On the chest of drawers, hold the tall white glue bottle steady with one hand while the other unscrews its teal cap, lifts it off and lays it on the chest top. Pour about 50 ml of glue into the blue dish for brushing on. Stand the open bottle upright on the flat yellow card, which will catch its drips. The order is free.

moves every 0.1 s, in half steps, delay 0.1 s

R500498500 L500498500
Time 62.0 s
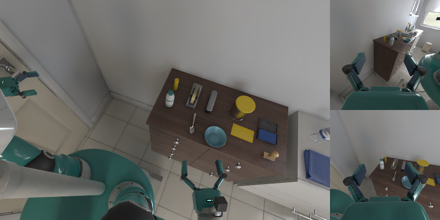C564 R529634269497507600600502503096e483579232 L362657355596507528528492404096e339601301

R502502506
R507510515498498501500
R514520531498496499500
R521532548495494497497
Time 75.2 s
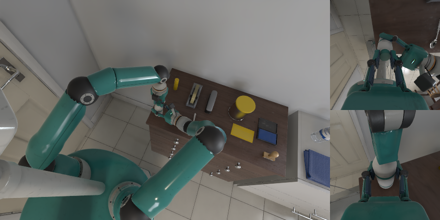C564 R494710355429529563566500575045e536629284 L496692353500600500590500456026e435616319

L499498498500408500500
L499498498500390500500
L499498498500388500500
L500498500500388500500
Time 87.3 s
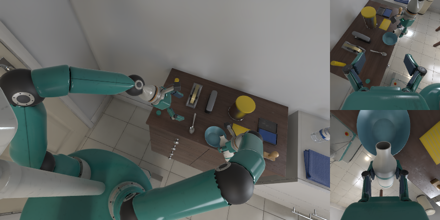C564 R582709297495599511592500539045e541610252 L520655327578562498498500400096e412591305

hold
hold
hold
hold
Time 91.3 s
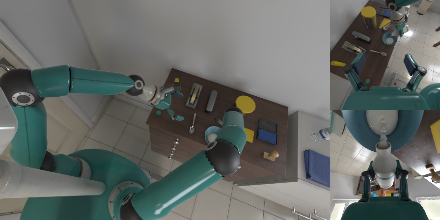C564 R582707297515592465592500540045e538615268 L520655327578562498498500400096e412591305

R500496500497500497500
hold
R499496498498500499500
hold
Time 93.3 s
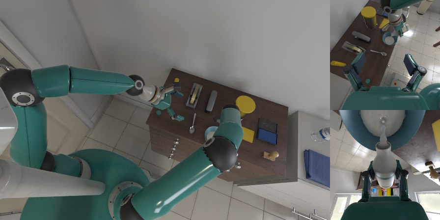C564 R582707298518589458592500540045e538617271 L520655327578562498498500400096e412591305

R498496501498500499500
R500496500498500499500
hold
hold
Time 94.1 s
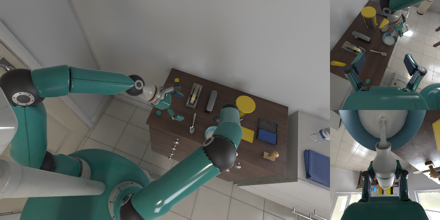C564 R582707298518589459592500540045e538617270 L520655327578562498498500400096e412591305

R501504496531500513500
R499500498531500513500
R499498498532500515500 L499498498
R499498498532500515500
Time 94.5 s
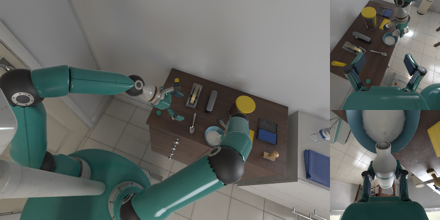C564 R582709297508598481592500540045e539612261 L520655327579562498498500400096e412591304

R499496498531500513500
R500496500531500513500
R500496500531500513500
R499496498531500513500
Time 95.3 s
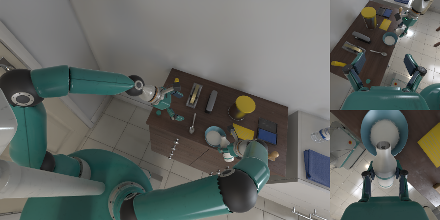C564 R582708297488595528592500540045e542610247 L520655327579562498498500400096e412591304

R499498498
hold
hold
hold
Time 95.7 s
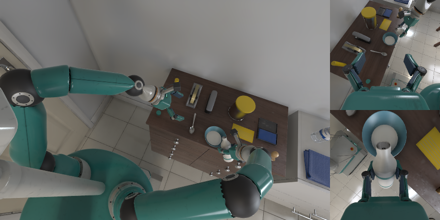C564 R582709297484592536592500540045e543611245 L520655327579562498498500400096e412591304

hold
hold
hold
hold
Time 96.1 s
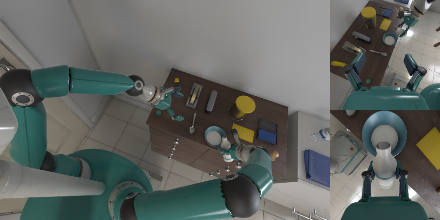C564 R582709297484592536592500540045e543611245 L520655327579562498498500400096e412591304

hold
hold
R505492503504502499500
R513486509509504501500
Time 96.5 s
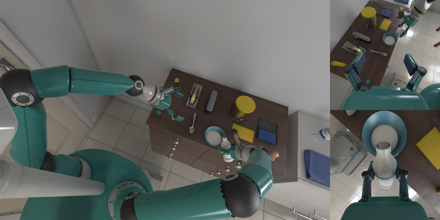C564 R582709297484592536592500540045e543611245 L520655327579562498498500400096e412591304

R522480516516508504500
R529476525520510504500
R539474530526512504500
R544474533531514505500
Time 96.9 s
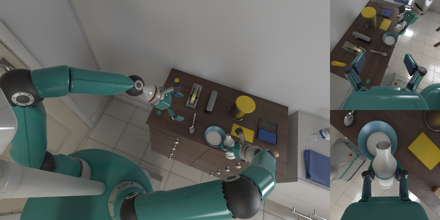C564 R586705301484587546594498535045e544613244 L520655327579562498498500400096e412591304

R544476535531514505500
R547478536531516505500
R547482536533516505500
R547484536533516506500
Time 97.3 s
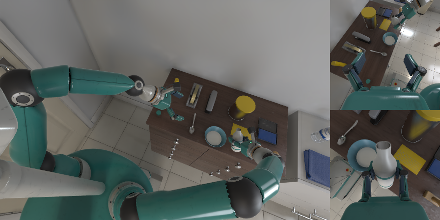C564 R596701308487574566597496524045e549619244 L520655327579562498498500400096e412591304

R547486536533516506500
R545488536533514505500
R546492534531514505500
R545498532531516505500
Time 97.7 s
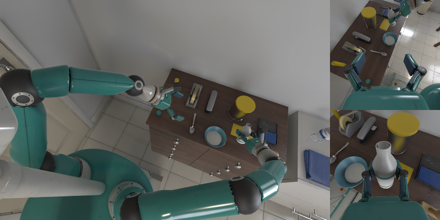C564 R607698317492555583599496512045e554628245 L520655327579562498498500400096e412591304

R541506531531516505500
R538512528526514504500
R530518522520510504500
R519522515513506502500
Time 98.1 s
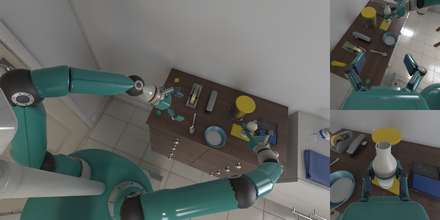C564 R616700324500536593600499500045e558641248 L520655327579562498498500400096e412591304

R508522506508504500500
R502516501
hold
hold
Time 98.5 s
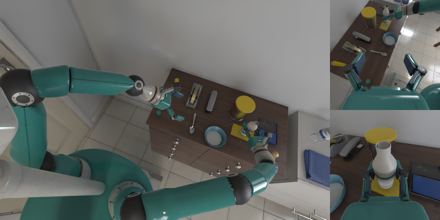C564 R619705326503529596600500497045e560649249 L520655327579562498498500400096e412591304

hold
hold
hold
hold
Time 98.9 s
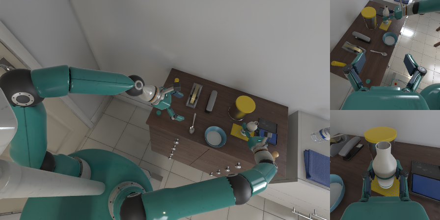C564 R619705326503529596600500497045e560649249 L520655327579562498498500400096e412591304

hold
hold
hold
hold
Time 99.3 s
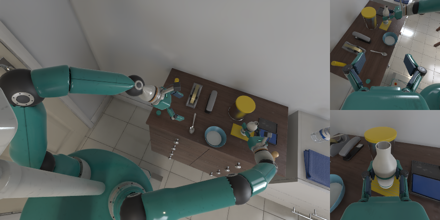C564 R619705326503529596600500497045e560649249 L520655327579562498498500400096e412591304

hold
R499498498
R499504498
R499510498
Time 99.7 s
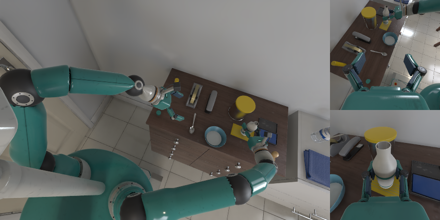C564 R619705326503529596600500497045e560649249 L520655327579562498498500400096e412591304

R500514500
R500516500
R499512498
R499506498
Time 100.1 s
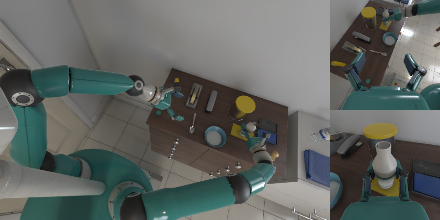C564 R619708326503529596600500497045e560652249 L520655327579562498498500400096e412591304

hold
hold
hold
hold
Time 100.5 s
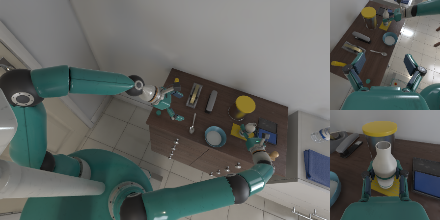C564 R619709326503529596600500497045e560653249 L520655327579562498498500400096e412591304

R498498501501500502529
hold
R500498500500500500500
hold
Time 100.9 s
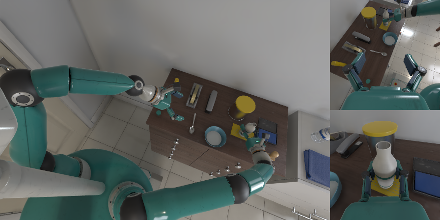C564 R619709326503529596600500497048e560653249 L520655327579562498498500400096e412591304

hold
hold
R499496496500500500503
R499494490
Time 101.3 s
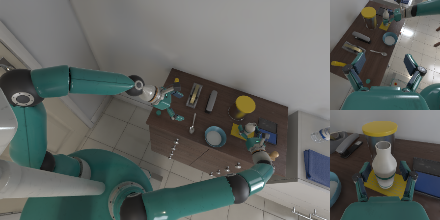C564 R619710326503529596600500497074e560653249 L520655327579562498498500400096e412591304

R499490482500500500507
R499484471
R498478459500500500511
R499470450
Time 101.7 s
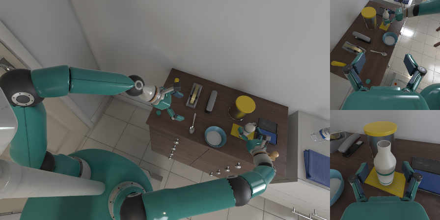C564 R619708322503529596600500497084e560651247 L520655327579562498498500400096e412591304

R498458446500500500507
R497446449
R498436453
R498434459
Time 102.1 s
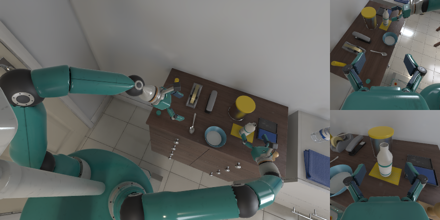C564 R618700311503529596600500497096e559641240 L520655327579562498498500400096e412591304

R498442467
R499458477
R500472485
hold
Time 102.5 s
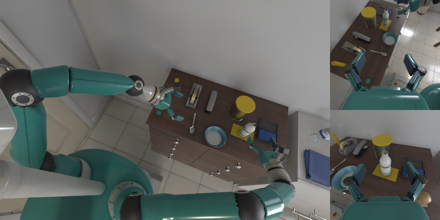C564 R618688304503530595600500497096e556632236 L520655327579562498498500400096e412591304

hold
hold
hold
hold
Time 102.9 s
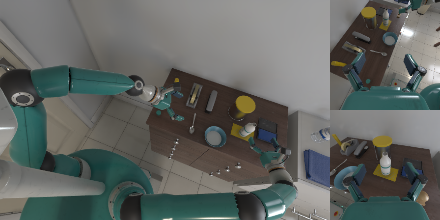C564 R618686303503530595600500497096e556631235 L520655327579562498498500400096e412591304

hold
hold
hold
hold
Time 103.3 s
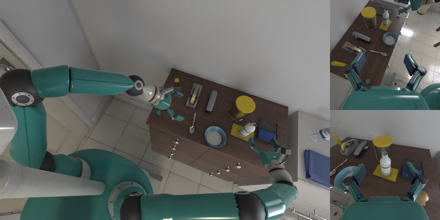C564 R618686303503529596600500497096e556631235 L520655327579562498498500400096e412591304

hold
hold
hold
hold
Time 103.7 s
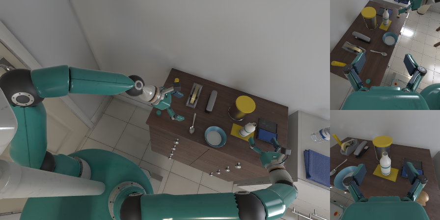C564 R618686303503529596600500497096e556631235 L520655327579562498498500400096e412591304

hold
hold
hold
hold
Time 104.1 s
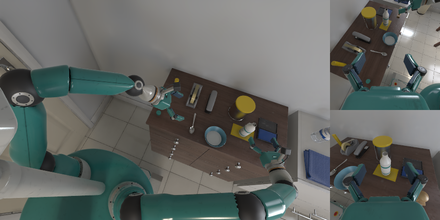C564 R618686303503529596600500497096e556631235 L520655327579562498498500400096e412591304

done
